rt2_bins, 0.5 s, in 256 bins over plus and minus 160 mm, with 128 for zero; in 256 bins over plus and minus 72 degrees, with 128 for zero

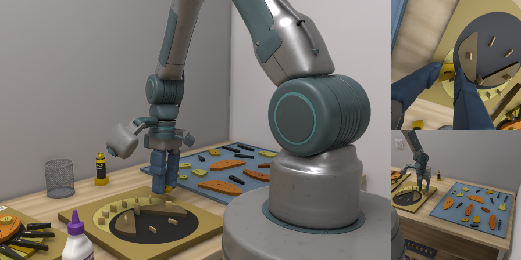R 466 100 66, -5 9 -99, -47 88 10, 32. Base. Camera -499 519 472, 86 -46 -24, -47 -88 0

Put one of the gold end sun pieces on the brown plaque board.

0 128 130 125 128 128 129 191 128 128 128
